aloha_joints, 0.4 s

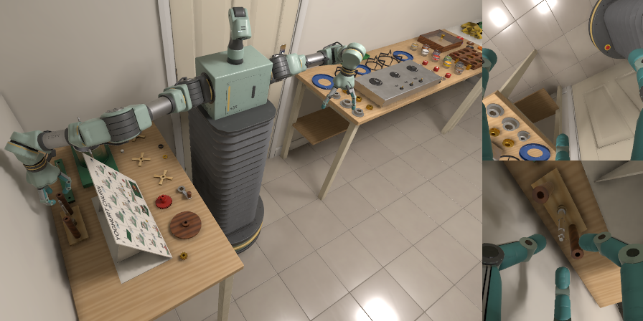R joints 118 50 91 68 38 91 6, 135 -776 213, 0 0 -100, 85 52 0, 42, tips 0 -29 146, 25 14 147, -25 14 146. L joints 134 97 -102 133 -138 156 -115, 241 441 286, 1 0 -100, 0 -100 0, 142, tips 0 82 147, 71 -41 147, -71 -41 147. Torso joints 430. Base. Camera 974 -607 1113, -55 40 -73, 52 85 7
[2.338, 1.687, -1.774, 2.322, -2.401, 2.725, -2.015, 1.00, 0.000, 0.082, 0.147, 0.071, -0.041, 0.147, -0.071, -0.041, 0.147, 2.059, 0.881, 1.582, 1.189, 0.657, 1.596, 0.101, 0.30, 0.000, -0.029, 0.146, 0.025, 0.014, 0.147, -0.025, 0.014, 0.146, 0.430, 0.000, 0.000, 0.000]

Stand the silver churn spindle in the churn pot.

[2.338, 1.688, -1.775, 2.323, -2.401, 2.723, -2.014, 1.00, 0.000, 0.082, 0.147, 0.071, -0.041, 0.147, -0.071, -0.041, 0.147, 1.933, 0.932, 1.760, 1.189, 0.757, 1.449, 0.144, 0.21, 0.000, -0.022, 0.146, 0.019, 0.011, 0.147, -0.019, 0.011, 0.146, 0.430, 0.000, 0.000, 0.000]
